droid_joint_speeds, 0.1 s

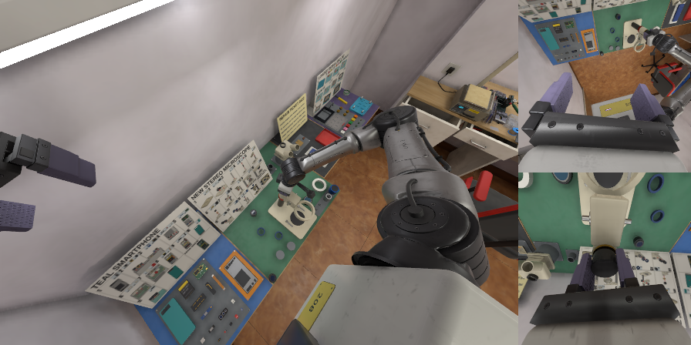R joints 39 70 -84 122 51 -66 44, 309 -338 252, 0 0 -100, -28 96 0, 36. L joints 106 31 -76 97 121 -100 58, 460 83 753, -16 -22 -96, -26 -93 26, 94. Torso joints 604. Base. Camera 203 -47 971, 31 -34 -89, -74 -68 0

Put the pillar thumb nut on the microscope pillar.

[-0.28, -0.02, 0.32, 0.01, -0.03, -0.10, 2.02, 0.77, 0.00, 0.00, 0.00, 0.00, 0.00, 0.00, 0.00, 0.00, -0.001, 0.000, 0.000, 0.00]
